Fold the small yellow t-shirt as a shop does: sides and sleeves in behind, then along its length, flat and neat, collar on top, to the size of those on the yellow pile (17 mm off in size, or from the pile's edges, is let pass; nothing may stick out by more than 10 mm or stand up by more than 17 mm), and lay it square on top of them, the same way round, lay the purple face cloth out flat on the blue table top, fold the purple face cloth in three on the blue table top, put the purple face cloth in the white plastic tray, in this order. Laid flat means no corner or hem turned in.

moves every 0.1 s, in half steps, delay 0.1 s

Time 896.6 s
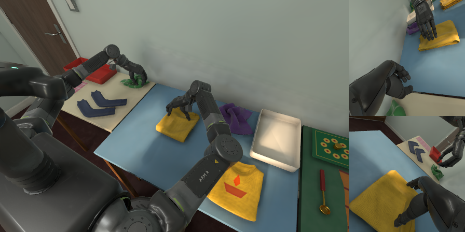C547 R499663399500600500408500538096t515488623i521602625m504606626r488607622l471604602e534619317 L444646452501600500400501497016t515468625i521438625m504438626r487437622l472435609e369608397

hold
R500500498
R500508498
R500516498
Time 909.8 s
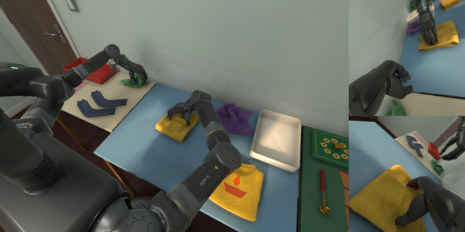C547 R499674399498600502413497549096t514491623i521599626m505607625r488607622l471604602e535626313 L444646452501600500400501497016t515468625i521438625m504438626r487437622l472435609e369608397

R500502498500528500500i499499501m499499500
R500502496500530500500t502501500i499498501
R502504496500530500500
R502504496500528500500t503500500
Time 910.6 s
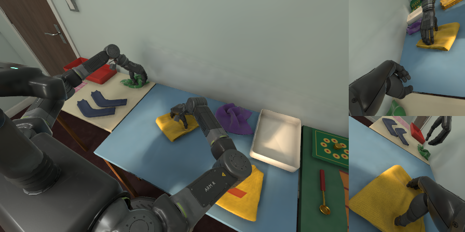C547 R499674399499600502438498578096t516491623i521599626m504606625r488607622l471604602e540626307 L444646452501600500400501497016t515468625i521438625m504438626r487437622l472435609e369608397

R500502498500528500500i500499500
R500502496500530500500
R502502496500530500500
R502504496500528500500
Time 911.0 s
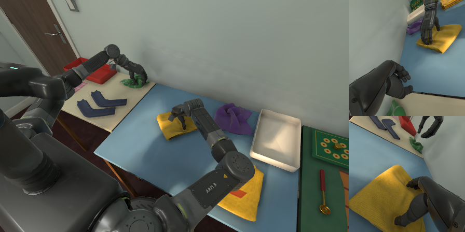C547 R499674399499600502454498589096t516491623i521598626m504606625r488607622l471604602e542626305 L444646452501600500400501497016t515468625i521438625m504438626r487437622l472435609e369608397

R500502498500528500500i499498501
R498502496500528500500
R500502496500528500500i499497501
R500504496500528500500
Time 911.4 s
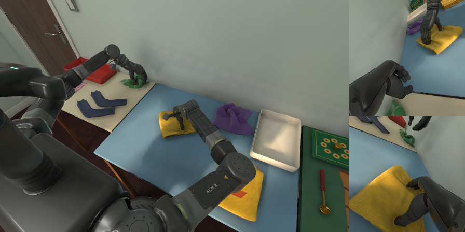C547 R499674399500600503471497596095t516491623i520597626m504606625r488607622l471604602e542626304 L444646452501600500400501497016t515468625i521438625m504438626r487437622l472435609e369608397

R500504498500528500500
R500504498500526500500i500499500
Rm499500500
Rt501501500
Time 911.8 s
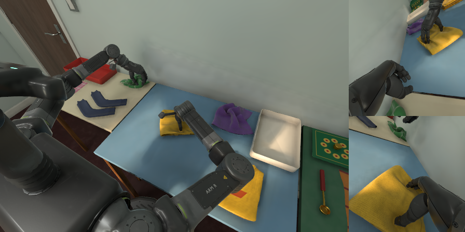C547 R499674399500600503486497599095t516491623i520597626m504606625r488607622l471604602e541627305 L444646452501600500400501497016t515468625i521438625m504438626r487437622l472435609e369608397

Ri501500500m500501501
hold
hold
Ri500499500
hold
Rm499501499
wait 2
Ri499498501
hold
Ri499497501
Ri500498500
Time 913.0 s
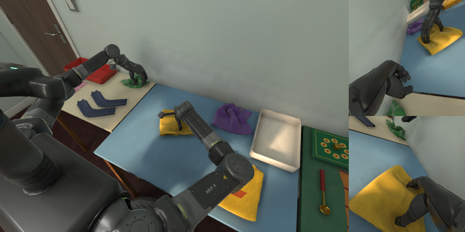C547 R499674399500600503486497599095t515492622i520596627m504607625r488607622l471604602e541627305 L444646452501600500400501497016t515468625i521438625m504438626r487437622l472435609e369608397

Ri500499500
hold
Ri500500499m501500500
Rt502500500i500500499
Ri501500500
Ri500499501
R500502496i500498501
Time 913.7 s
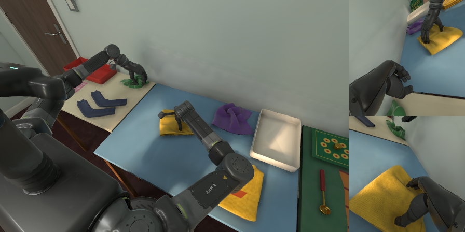C547 R499674399500600503486497599096t516491622i521598626m504606625r488607622l471604602e541627305 L444646452501600500400501497016t515468625i521438625m504438626r487437622l472435609e369608397

Ri499497500
Ri500498500m499500500
hold
Ri500497501
Ri500496501
Rm500500501
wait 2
Rt502500500
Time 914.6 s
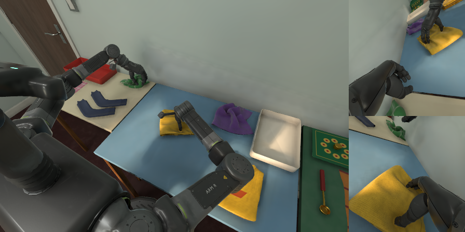C547 R499674399500600503486497599095t516491622i520595627m504606626r488607622l471604602e541627305 L444646452501600500400501497016t515468625i521438625m504438626r487437622l472435609e369608397

hold
Ri499497501m500501500
hold
Rm500501499
Ri500498500
Rt502501500i500499500
hold
Ri501500500
hold
hold
hold
hold
Ri499500500
hold
hold
Rm499500501
hold
Rm500499501
Rm500499500
hold
hold
Ri501500500
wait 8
Ri499500500
Rt501500501
hold
Rm501500500
Rt501501500
